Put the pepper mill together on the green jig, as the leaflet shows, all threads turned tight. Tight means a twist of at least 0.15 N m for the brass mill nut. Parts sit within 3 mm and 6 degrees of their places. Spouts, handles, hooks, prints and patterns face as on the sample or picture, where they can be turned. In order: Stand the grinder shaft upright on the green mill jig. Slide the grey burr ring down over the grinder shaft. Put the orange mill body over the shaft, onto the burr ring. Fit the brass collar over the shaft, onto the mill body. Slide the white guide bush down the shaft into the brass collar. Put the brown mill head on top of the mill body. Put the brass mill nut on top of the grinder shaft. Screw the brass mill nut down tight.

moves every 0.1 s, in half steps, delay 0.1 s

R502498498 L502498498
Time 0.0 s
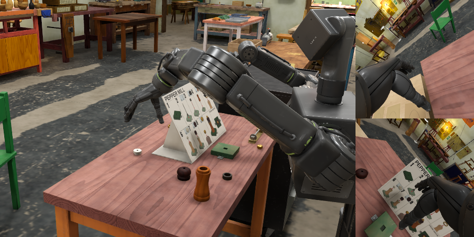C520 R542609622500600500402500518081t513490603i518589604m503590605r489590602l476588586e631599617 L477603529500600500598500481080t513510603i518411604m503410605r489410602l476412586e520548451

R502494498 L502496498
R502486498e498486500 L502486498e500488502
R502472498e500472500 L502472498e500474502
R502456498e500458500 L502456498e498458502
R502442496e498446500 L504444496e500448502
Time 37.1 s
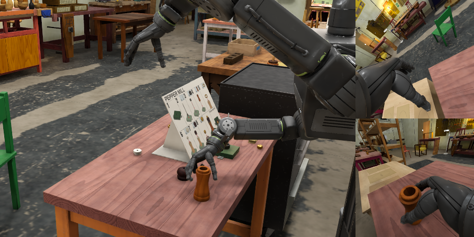C520 R524655539506570429400500492070t513498605i520587605m505575605r491534556l482533550e619619576 L477560529500600500598500481080t513510603i518411604m503410605r489410602l476412586e520506451

Rt500505500m500495500
Rt500505500m500495500
Rm500495500
Rt500504500m500495500
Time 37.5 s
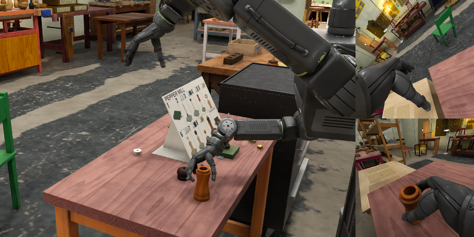C520 R524656539506570429400500492062t513504605i520587605m505569605r491534556l482533550e619619576 L477560529500600500598500481080t513510603i518411604m503410605r489410602l476412586e520506451

Rt500505500m500495500
Rm500495500
Rt500504500m500495500
Rt500504500m500495500
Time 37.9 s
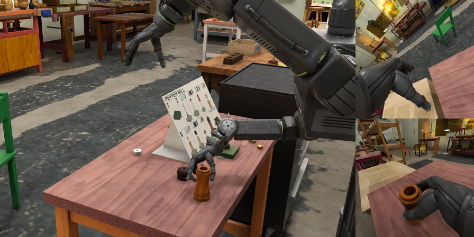C520 R524656539506570429400500492054t513508605i520587605m505563605r491534556l482533550e619619576 L477560529500600500598500481080t513510603i518411604m503410605r489410602l476412586e520506451

Rt500504500m500495500
Rt499500500m500499500
Rt500507499i500496501m500497498r500500499
Rt501514498i500493502m500494497r500500497l500500498
Rt501518497i500491502m500491497
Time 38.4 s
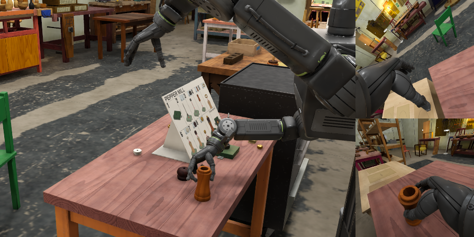C520 R524655539506570429400500492051t513510605i519586605m505560605r491534556l482533550e619619576 L477560529500600500598500481080t513510603i518411604m503410605r489410602l476412586e520506451

Rt500508499i500498500m500495499r500500499l500500499
Rt499497500i500505498m500499500r500500502l500500501
Rt499495500i500508498m500499500r500500502
Rt499495501i500507499m500501500
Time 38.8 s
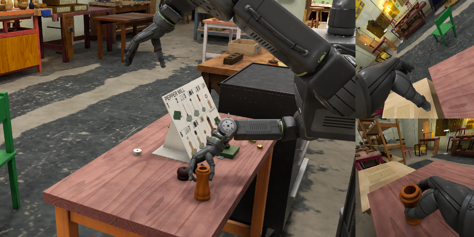C520 R524655539506570429400500492046t514513604i519581606m505562606r491534554l482533548e619619576 L477560529500600500598500481080t513510603i518411604m503410605r489410602l476412586e520506451

Ri500503500
Rt500499500i500499500
Rt500497500i500497501m500506500l500500501
Rm500511500
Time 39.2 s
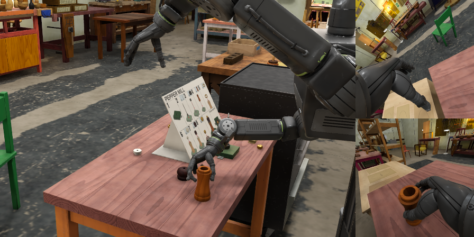C520 R524656539506570429400500492054t513508605i519586605m505563606r491534555l482533549e619619576 L477560529500600500598500481080t513510603i518411604m503410605r489410602l476412586e520506451

Rt500504500i500495500m500494500
R500498500502502502500t500504500i500497500m500494500
Ri500498499m500494499
Rt500504500i501497500m500495500
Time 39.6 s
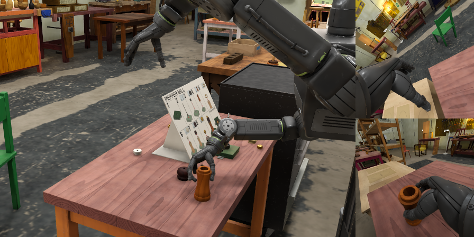C520 R524655539505571430400500493050t513509605i519582606m505562606r491534555l482533550e619619576 L477560529500600500598500481080t513510603i518411604m503410605r489410602l476412586e520506451

Ri500496500m500494500
Rt500499500i500495500m500497500
Ri500496500m500501499
Ri500496500
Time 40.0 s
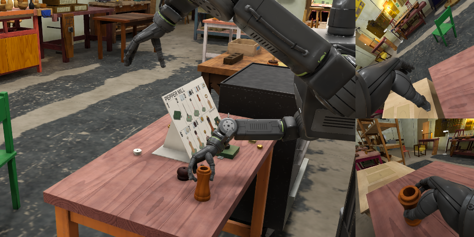C520 R524655539505571430400500493047t513509605i520577605m505560606r491534555l482533550e619619576 L477560529500600500598500481080t513510603i518411604m503410605r489410602l476412586e520506451

Rt500499500i500495500
hold
Ri500496500
Ri500495500
hold
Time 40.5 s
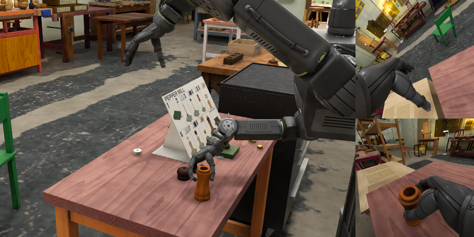C520 R524655539505571430400500493046t513508605i520571605m505561605r491534555l482533550e619619576 L477560529500600500598500481080t513510603i518411604m503410605r489410602l476412586e520506451

Ri500495500
Ri500495500
Ri500495500
Ri500495500
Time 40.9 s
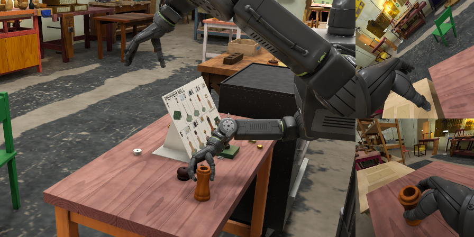C520 R524655539505571430400500493043t513508605i520565605m505561605r491534555l482533550e619619576 L477560529500600500598500481080t513510603i518411604m503410605r489410602l476412586e520506451

Ri500495500
Ri500495500
Ri500494500
Rt500504500i500498500m500498500
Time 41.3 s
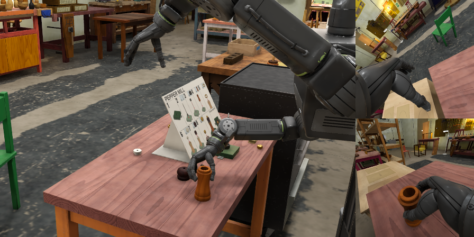C520 R524655539505571430400500493041t513507605i520560606m505561605r491534555l482533550e619619576 L477560529500600500598500481080t513510603i518411604m503410605r489410602l476412586e520506451

Rt501512499i500496499m500495499r500500498l501500498
Rt501520498i499494498m500492498
Rt501519497i499491497r500500497
Rt502520497i499487497m500491497l500500498
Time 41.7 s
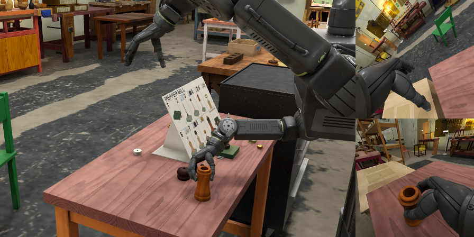C520 R524655539505571430400500493037t512510605i520560606m505559605r491534554l482533549e619619576 L477560529500600500598500481080t513510603i518411604m503410605r489410602l476412586e520506451

Rr500500498
Rr500500498l500500498
Ri498488497r500500498
R502496498
R502486498r500500498l501501498
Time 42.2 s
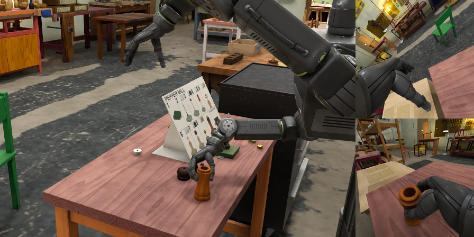C520 R524655539505571430400500493036t512510605i521559606m506558605r492533551l482533546e619619576 L477560529500600500598500481080t513510603i518411604m503410605r489410602l476412586e520506451

R502470502e502500502
R508444519500506500500
R517424542500514500500r500501498l500500498
R530416573500524500500
